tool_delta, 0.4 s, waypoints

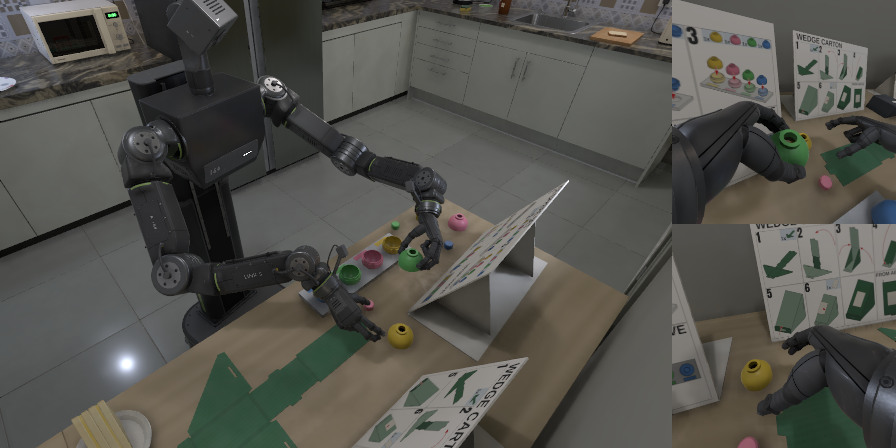R 85 723 527, 70 69 17, 24 0 -97, 77, tips 13 -6 104, 20 84 105, 5 84 105, -8 34 55, -18 32 50. L 185 659 655, -62 63 -47, -60 0 80, 51, tips 13 -7 105, 20 -69 105, 5 -71 105, -9 -36 47, -18 -35 43. Base. Camera 796, 0 65 76, 100 0 0

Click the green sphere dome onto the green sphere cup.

R510502517500498500499i500500500m500499500r500500501l500500500 L494568574473493523485t501483498i499506500m500510498r500501500l500500500 B500500500
